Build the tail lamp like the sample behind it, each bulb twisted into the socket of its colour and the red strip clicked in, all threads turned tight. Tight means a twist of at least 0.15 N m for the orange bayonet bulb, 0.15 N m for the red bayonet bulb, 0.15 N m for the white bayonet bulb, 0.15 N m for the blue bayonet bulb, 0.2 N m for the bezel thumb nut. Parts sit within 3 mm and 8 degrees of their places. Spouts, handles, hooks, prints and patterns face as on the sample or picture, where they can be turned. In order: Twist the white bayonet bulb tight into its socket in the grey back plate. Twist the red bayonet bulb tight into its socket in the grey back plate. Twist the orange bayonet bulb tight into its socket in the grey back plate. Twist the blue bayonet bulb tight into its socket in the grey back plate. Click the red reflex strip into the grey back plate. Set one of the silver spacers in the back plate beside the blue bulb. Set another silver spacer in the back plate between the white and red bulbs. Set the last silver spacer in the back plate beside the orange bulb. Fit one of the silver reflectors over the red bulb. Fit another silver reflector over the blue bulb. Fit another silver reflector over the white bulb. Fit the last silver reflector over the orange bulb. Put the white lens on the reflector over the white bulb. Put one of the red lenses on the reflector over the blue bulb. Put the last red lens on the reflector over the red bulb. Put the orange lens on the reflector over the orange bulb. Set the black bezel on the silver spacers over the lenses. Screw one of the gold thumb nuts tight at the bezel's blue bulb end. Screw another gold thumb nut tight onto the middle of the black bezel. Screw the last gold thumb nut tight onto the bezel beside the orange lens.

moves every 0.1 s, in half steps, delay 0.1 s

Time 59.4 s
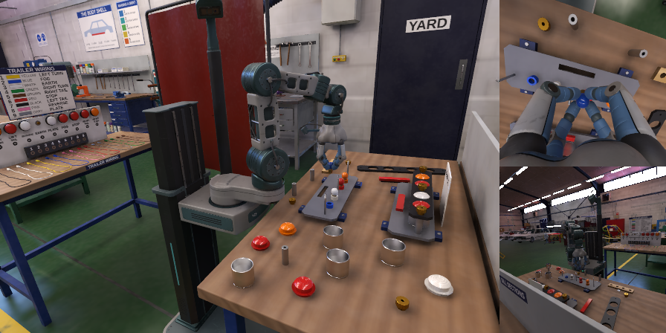C521 R571597504501600500585499552017t500482655i518500656m500519656r482500656e509514475

R473494394499488503500
R474498395498488501500
R474514406500488500500
R479530421500486500500
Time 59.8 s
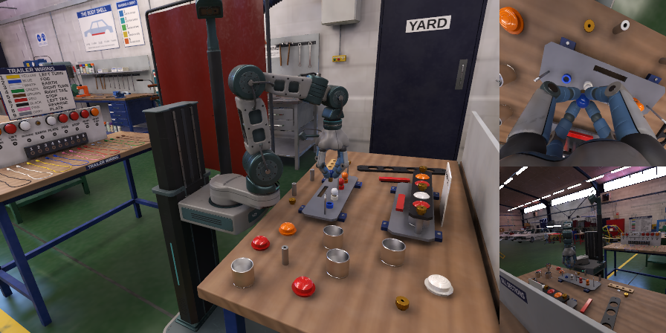C521 R566597482500600500580500560017t500482655i518500656m500519656r482500656e498514467

R488536450498486501500
R494532478497488499500
R498520496
Rt500510496i481500490m501481490r519500490
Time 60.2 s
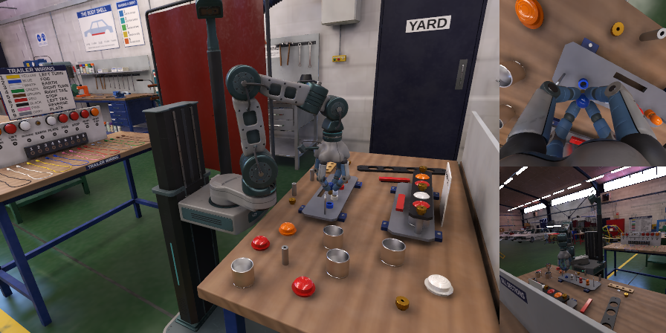C521 R563604472500600500574500567017t500482655i518500656m500519656r482500656e495514465

Rm501482490r518500490
Rm501481490
Rm501482490
hold
R500502500
R498508501
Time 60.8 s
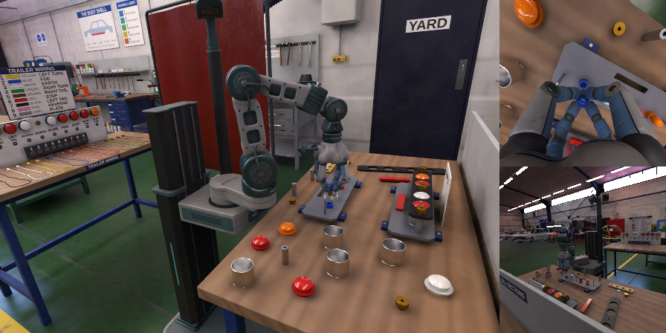C521 R563604473500600500574500567018t500482656i518500656m500519656r482500656e496514465

R496518502
R498524501
R500526500
R500528500
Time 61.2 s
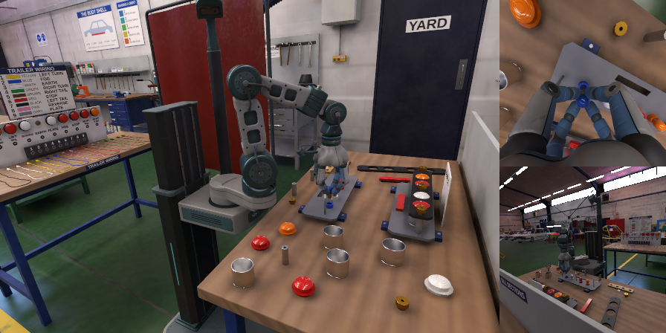C521 R563607473500600500574500567018t500482656i518500656m500519656r482500656e497514465

R500526500m501482490r518499490
R500526500m501482490r518499490
R500524500m501482490r518499490
R500518500m501482490r518499490
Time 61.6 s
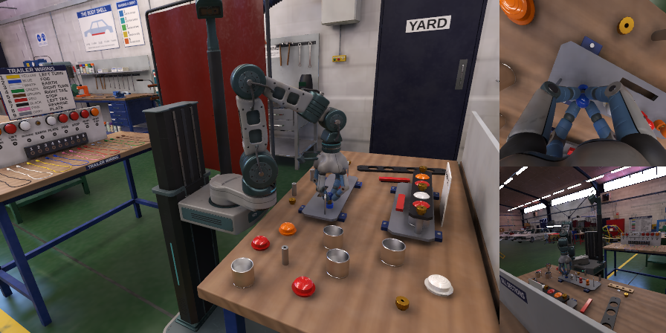C521 R563613473500600500574500567018t500482656i518500656m500519656r482500656e500514465

R500510500m501482490r518499490
R500504500i481499489m501482490r518499490
Rt500512494i478499488m501479489r521499489
Rt500514492i475499485m501476486r524499486
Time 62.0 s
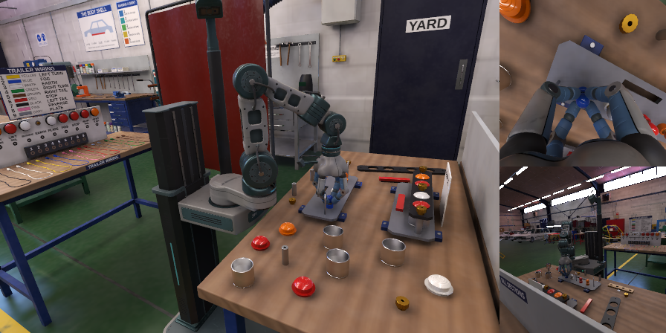C521 R563615473501600500574500567018t500482656i518500656m500519656r482500656e501514465

Rt500516491i473499483m501474484r526499484
R500502500501506502500t500518490i470499480m501471481r529499481
R500502500501534502500t500519489i468499478m501468479r531499479
R500502500500566500500i467499478m501468479r532499479
R500502500500584500500i467499478m501468479r532499479
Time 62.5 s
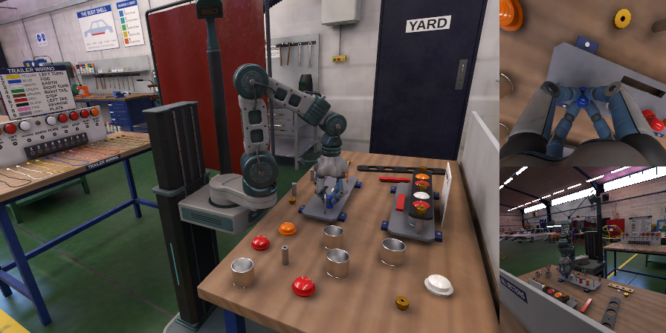C521 R563615473500600500584500554017t500482656i518500656m500518656r482500656e501514466

R500502500500586500500i467499478m501468479r532499479e502500504
R499502498500586500500i467499478m501468479r532499479
R499502498500582500500t500515492i474499484m501475485r525499485
R500502500500554500500t500505498i491500496m500491496r509500496
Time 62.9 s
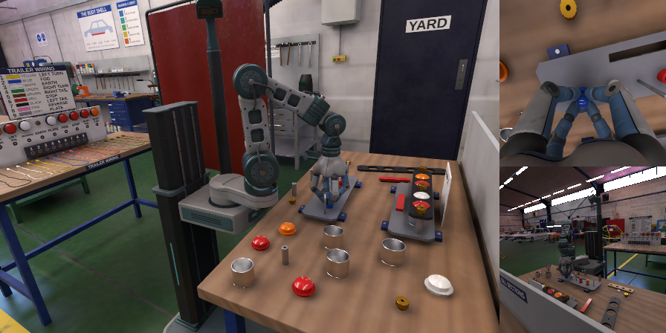C521 R563616473501600500600499496017t500482656i518500656m500518656r482500656e501514467

Rt500499500i501500500m500501500r499500500
Rt500497500i503500500m500503500r497500500
Rt500496500i503500500m500503500r496500500
hold
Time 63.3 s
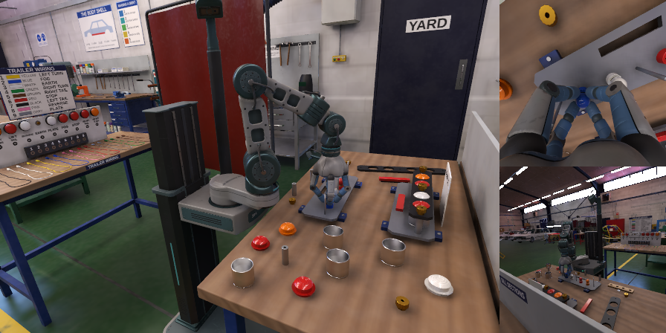C521 R563616473501600500598499480022t500479656i521500657m500521656r479500656e501514468

Rt500499500
Rt500498500i503500500m500502500r498500500
R500498500500494500500t500498501m500503501r498500501
R500498500500466500500t500497501i503500501m500503501r497500501
R500498500500434500500i502500501
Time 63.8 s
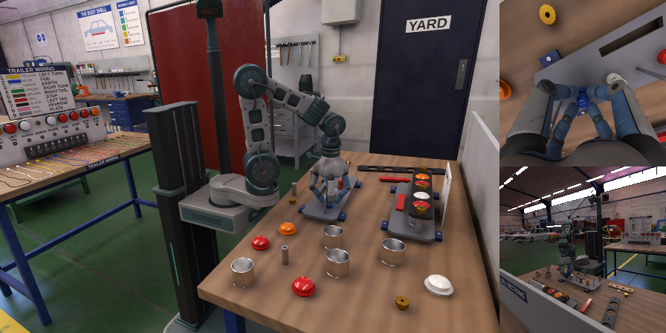C521 R563616473500600500598500482028t500476656i524500657m500523656r476500656e501514468

R499498498501418502500i502500501m500502501
R499498498500414500500
R500500500500414500500m500501500
R500498500500420500500
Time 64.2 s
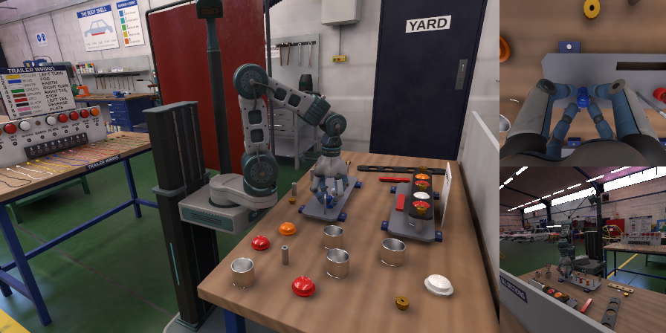C521 R563615473500600500594500535032t500474657i526500658m500526658r474500657e501514466

R500498500500450500500
R500500500
R500500500500498500500
Rt500505500i494500500m500494500r505500500
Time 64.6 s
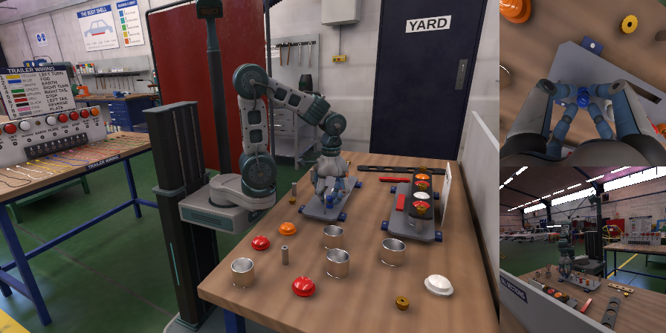C521 R563615473500600500574500567032t500474657i526500658m500526657r474500657e501514465

R500500500t500503500i496500499m500497499r503500499
Rt500509496i485500493m500485494r514500494
Rt500504500i495500500m500496500r504500500
Ri502500501m500503501r499500501
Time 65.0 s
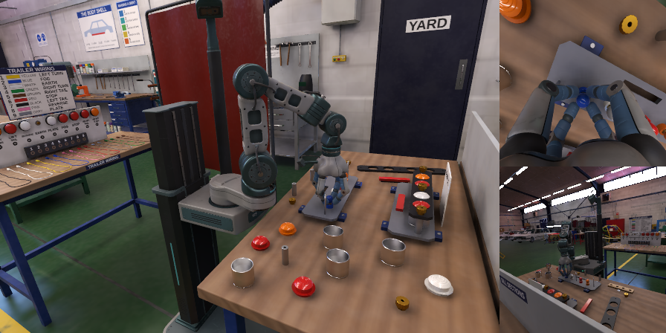C521 R563615473500600500574500567023t500479656i520500656m500521656r479500656e501514465

Rt500503499i493500497m500493497r507500497
Rt500512493i478500487m500478487r521500488
Rt500520487i467500477m500466477r533500478
R500500500500506500500t500519488m500468478r531500479
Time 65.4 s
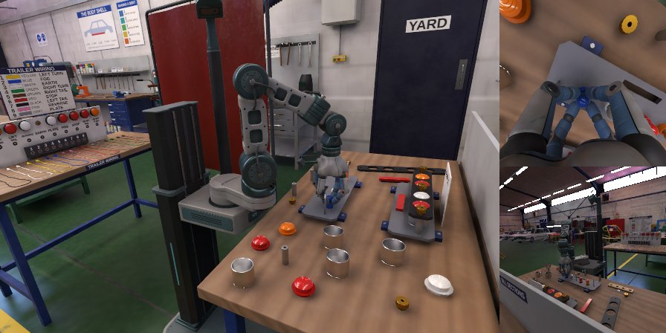C521 R563615473500600500574500567019t500482656i519500656m500520656r481500656e501514465

R500498500500534500500t500518489i469500479m500469479r530500480
R500498500500566500500m500469480
R500498500500582500500
R500498500500586500500
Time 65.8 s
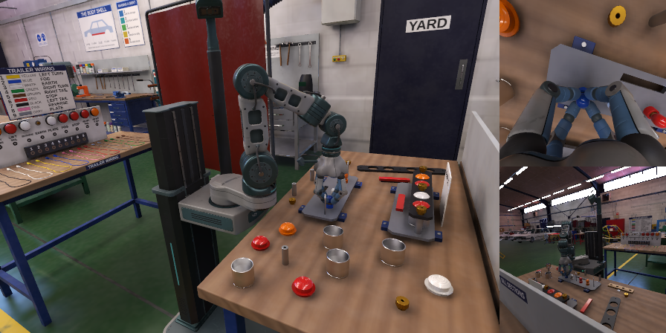C521 R563616473500600500588500548017t500482655i518500655m500519655r482500655e501514466

R500496500500586500500
R500496500500582500500
R502496499500552500500
R501498497500522500500
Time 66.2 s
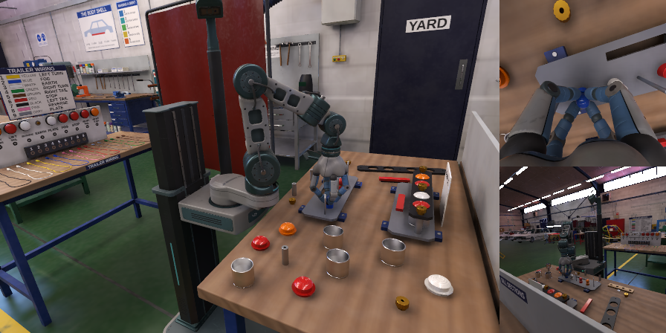C521 R563616473500600500599500489018t500483655i518500655m500519656r481500656e501514468

hold
hold
R499496498t500513493i477501486m500476486r524501486
R499492498t500505498i492500496m500491496r509500496
R499484498t500499500i501500500m500501500r499500500
